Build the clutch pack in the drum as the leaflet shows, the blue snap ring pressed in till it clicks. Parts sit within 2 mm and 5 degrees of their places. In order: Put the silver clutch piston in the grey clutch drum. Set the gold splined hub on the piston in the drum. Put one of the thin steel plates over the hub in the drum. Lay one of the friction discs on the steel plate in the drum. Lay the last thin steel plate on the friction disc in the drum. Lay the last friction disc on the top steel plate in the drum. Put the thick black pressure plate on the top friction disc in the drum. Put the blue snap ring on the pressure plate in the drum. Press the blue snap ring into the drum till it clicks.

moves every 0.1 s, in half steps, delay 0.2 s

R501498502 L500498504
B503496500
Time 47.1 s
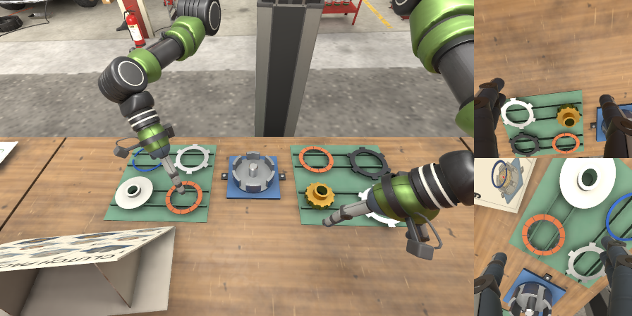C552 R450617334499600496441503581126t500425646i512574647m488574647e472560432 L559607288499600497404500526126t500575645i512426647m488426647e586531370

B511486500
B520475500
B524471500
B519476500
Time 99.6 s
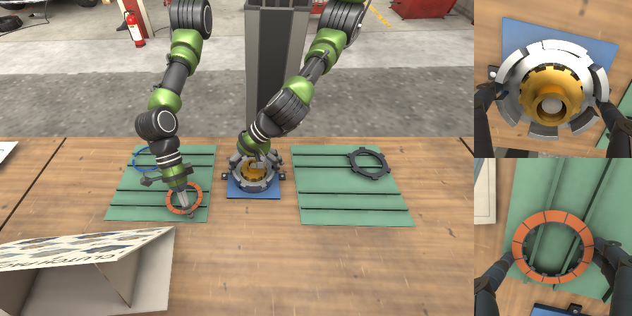C552 R456644330500600500463500593104t500439646i512561647m488560647e466561427 L507639349499600500400499493126t500569646i512427645m488410637e571566422

Rt500510502i500494502m500495502 Lt500512496i500490496m500493495
Ri500491502m500492502 Lt500515493m500498497
Rt500511501i500489502m500491501 Lt500515492i500494497m500503501
Ri500489501m500491501 Lt500506496i500498499m500507504
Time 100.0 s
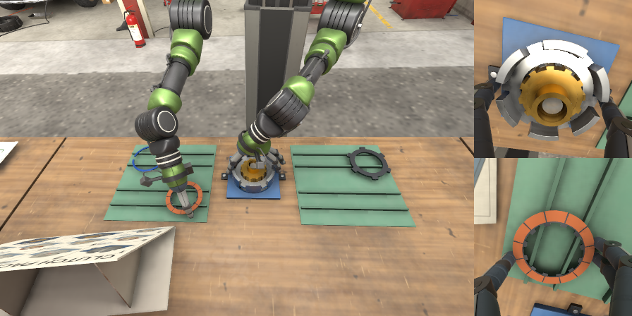C552 R456644329500600500463500593103t500440647i512561647m488560647e466561427 L507639349499600500400499493126t500577644i512420643m488404633e571566422

Lt500500499m500507505
Lt500498501m500508506
Rt500511501 Li500501500m500507505
Lt500499501
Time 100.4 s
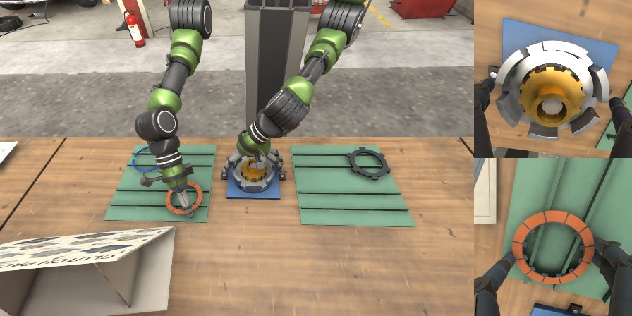C552 R456644329500600500463500593102t500440646i512560647m488559648e466561427 L507639349499600501400499492126t500585639i512416641m488411637e571566422

L501500502m500503502
Rt500510501m500501500
Rm500509497
hold
Rt500508501m500509497
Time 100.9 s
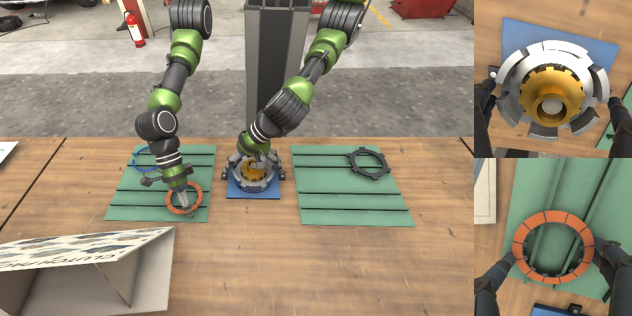C552 R456644330500600500463500593102t500441646i512560647m488560647e466561427 L507639349499600501400499492126t500584640i512418642m488417641e571566422

Ri500488502m500509497
Rm500509497
Rm500509497
Rm500508497
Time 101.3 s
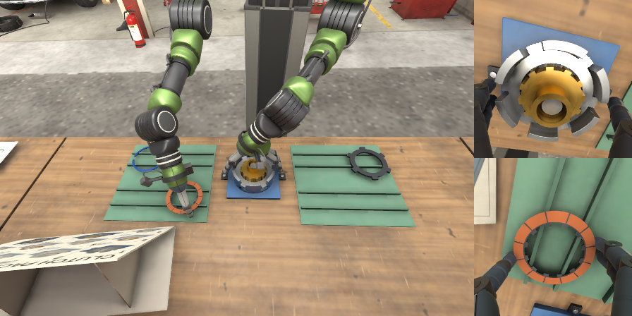C552 R456644330500600500463500593107t500442646i512562647m488570644e466561427 L507640349499600501400499492126t500584640i512418642m488417641e571566422

Rm500506498
hold
hold
R504480503500496500500 L501472502t500496503i500504503m500505503
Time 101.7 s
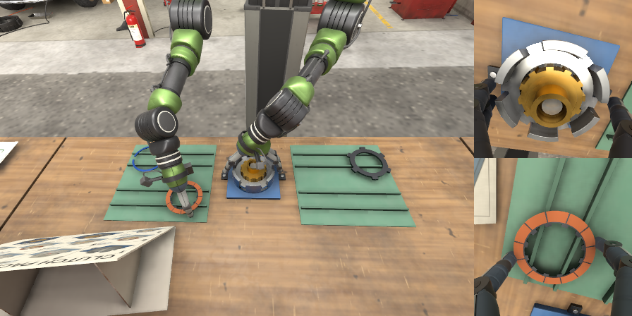C552 R456644330500600500463500593112t500442646i512562647m488581641e466561427 L507640349499600501400499492126t500584640i512418642m488417641e571566422

R506462503500492500500 L504444503t500496502i500502501m500503501
R516440507500482500500 L513416502498496501500t500496502i500503502m500503502
R527428512500470500500 L528410505498492501500i500502501m500502501
R543426520500460500500 L555430508498478501500
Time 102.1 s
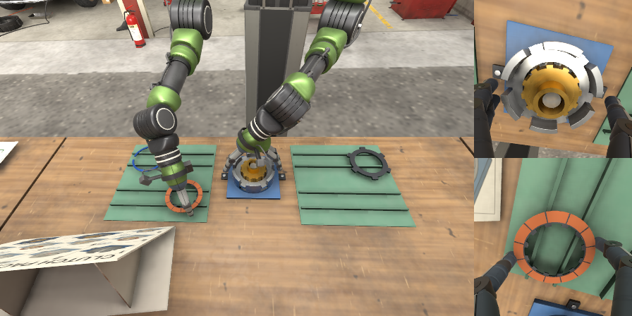C552 R457641329500600500461500592113t500442646i512562647m488581640e466561428 L507635349499600500400499492126t500581642i512420643m488420643e571566422

R557432523500456500500 L581458510498466501500
R568448528500454500500 L604488513498454501500
R576464529500452500500 L615504514497450502500
R584480531500452500500 L622510514497448502500
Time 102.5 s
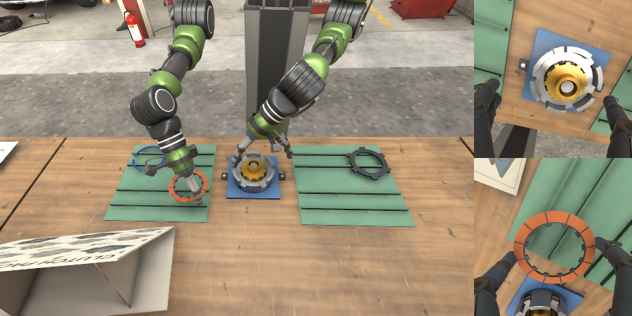C552 R463630332500600500443500582113t500442646i512562647m488581640e468563431 L515625350498600499402498480126t500580643i512421644m488421644e575567428

R588490536500452500500 L622512514496448500500
R594494537500452500500 L624512513496448500500
R594498537502452499500 L622512514496448500500
R595498539501452497500 L622512514496448500500
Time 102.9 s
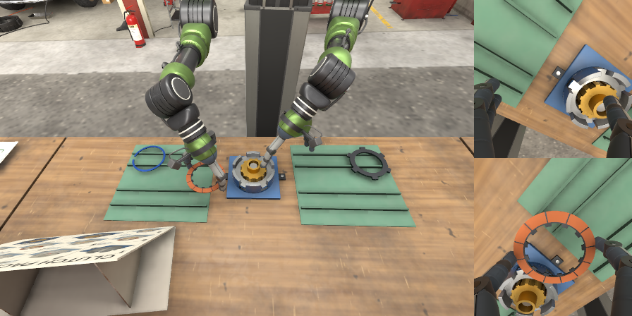C552 R476626337499600499424500564113t500442646i512562647m488581640e471564434 L534626352497600497412496454126t500580643i512421644m488421644e582568441

R595500539501452497500 L622512514497450499500
R594500537499452498500 L622514514497450499500
R591500536500452500500 L622512514497448499500
R579502531500454500500 L622514514496448500500
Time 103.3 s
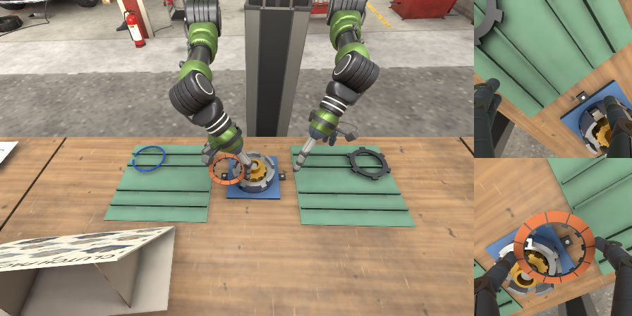C552 R491627343500600499409500542113t500442646i512562647m488581640e473565437 L554628353498600495428495431126t500579643i512421644m488421644e584567452

R568508528500458500500 L622512514496448500500
R551518522 L622512514496448500500
R539528517501484497500 L621512515496448500500
R523524512 L620512514497450499500
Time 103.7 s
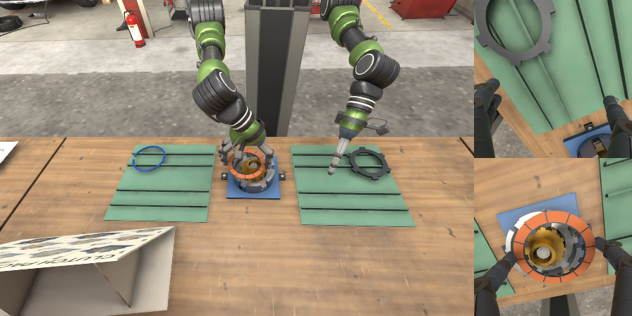C552 R504627347500600499402500518113t500442646i512562647m488581640e476565437 L573630355498600492451493413126t500579643i512421644m488421644e581566460

L615512514497452499500
R504504503500500500500 L598510512497458499500
L575508511497468499500
L545504507499480498500
